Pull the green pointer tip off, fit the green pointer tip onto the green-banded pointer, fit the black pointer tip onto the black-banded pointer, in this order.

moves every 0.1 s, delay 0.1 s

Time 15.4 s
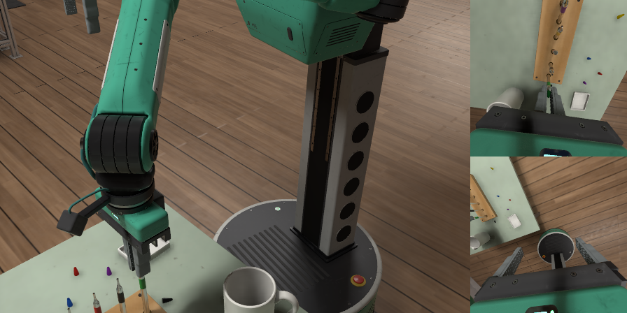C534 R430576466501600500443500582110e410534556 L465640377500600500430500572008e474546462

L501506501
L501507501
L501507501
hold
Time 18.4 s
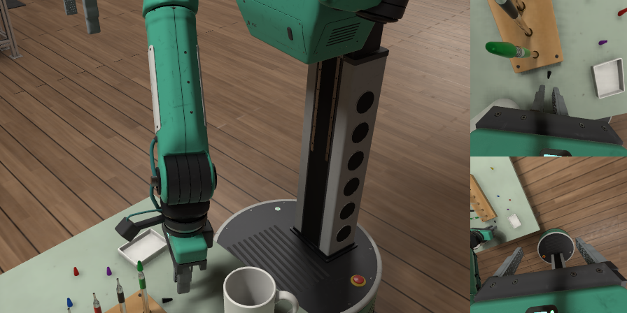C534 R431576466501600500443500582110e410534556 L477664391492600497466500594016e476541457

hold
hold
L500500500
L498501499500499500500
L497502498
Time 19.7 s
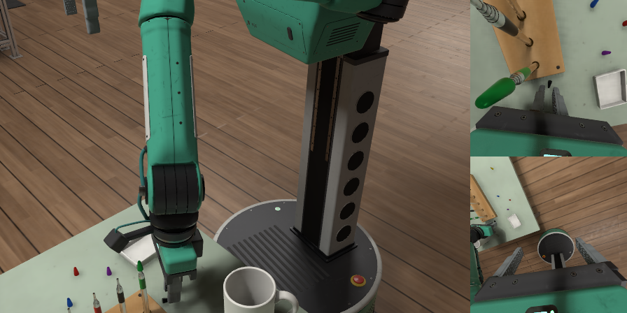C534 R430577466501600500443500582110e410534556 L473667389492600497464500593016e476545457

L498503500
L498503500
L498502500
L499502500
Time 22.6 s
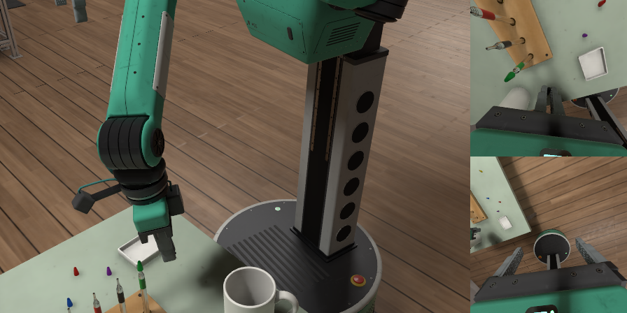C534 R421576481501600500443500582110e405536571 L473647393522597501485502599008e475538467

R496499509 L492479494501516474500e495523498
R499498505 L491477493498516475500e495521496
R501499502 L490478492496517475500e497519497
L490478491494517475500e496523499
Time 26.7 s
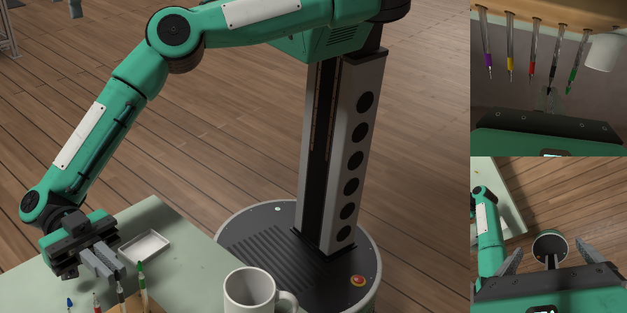C534 R418576485501600500443500582110e404536576 L459636370570494429571500570008e473583464

L502502501
hold
hold
hold
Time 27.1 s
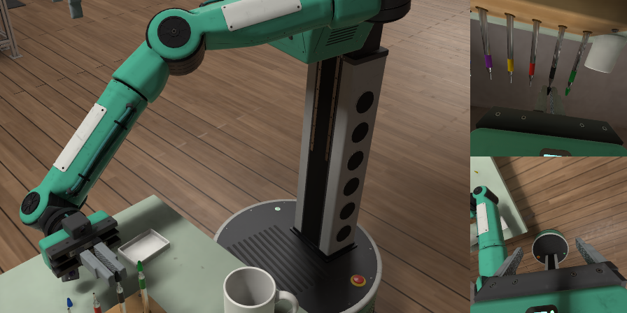C534 R418576485501600500443500582110e404536576 L459636370570493429572501570008e473584464

L501501501
L501503501
L502504500
L502505500
L502506500
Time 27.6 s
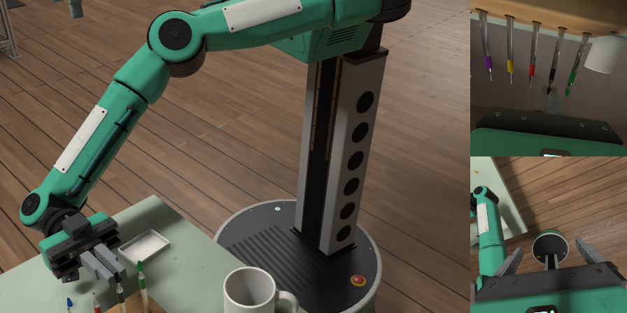C534 R418576485501600500443500582110e404536576 L459637370570493429572501570008e474585464

L502507501
L502507501
hold
hold
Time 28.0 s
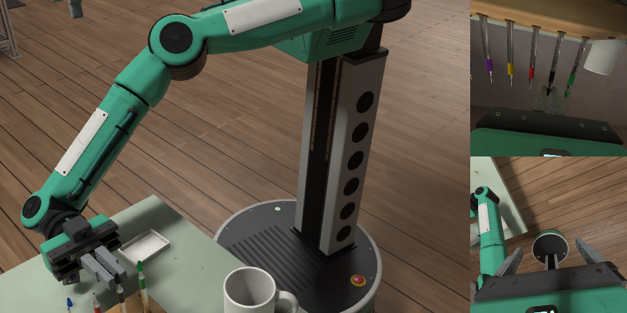C534 R418576485501600500443500582110e404536576 L459638370570493429572501570008e474586463

hold
hold
hold
L502500500501500500515
hold
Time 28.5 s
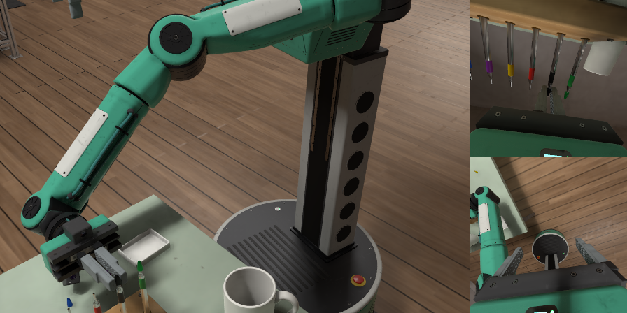C534 R418576485501600500443500582110e404536576 L459639370570493429572500570009e474586463

hold
hold
L500498502
L495498508
L490494513
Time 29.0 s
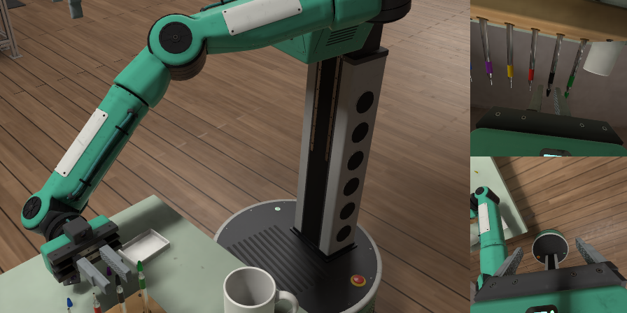C534 R418576485501600500443500582110e404536576 L459639370570494429572500570023e474586463

L489479514
L491463512500500501540e492473509
R502499501 L496458507500500501540e494461502
L500461503500500500540e497462494
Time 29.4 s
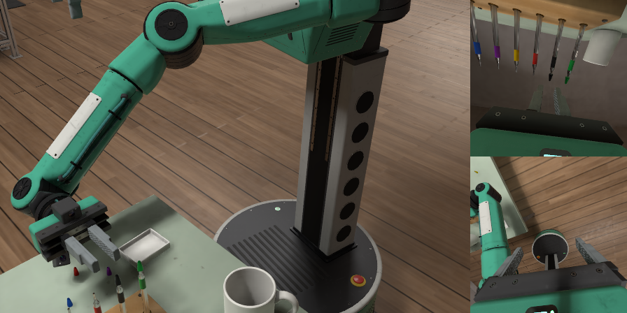C534 R418576485501600500443500582110e404536576 L454630375570494428572500570028e472579468

L502471500500500500520e499474494
L502481499e500486496
L502491500
L501496500
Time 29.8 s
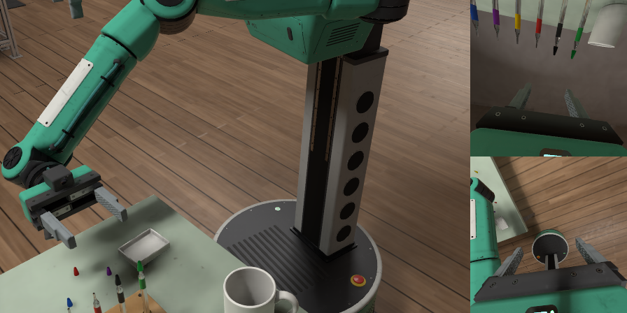C534 R418576485501600500443500582110e404536576 L453618376569494428572500569070e471565468

hold
L502499500
hold
hold
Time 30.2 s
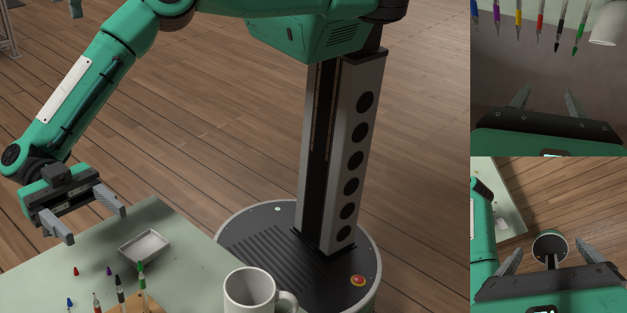C534 R418576485501600500443500582110e404536576 L453617376569494428572500570070e471565468

hold
hold
hold
hold
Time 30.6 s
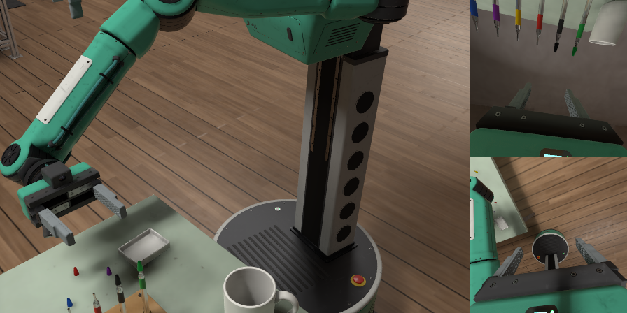C534 R418576485501600500443500582110e404536576 L453617376570494428572500570070e471565468

hold
hold
hold
hold
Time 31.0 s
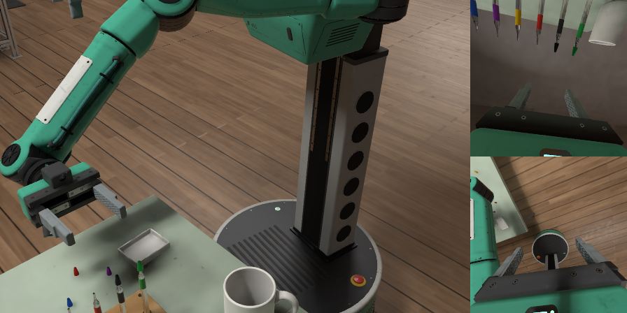C534 R418576485501600500443500582110e404536576 L453617376570494428572500570070e471565468

done
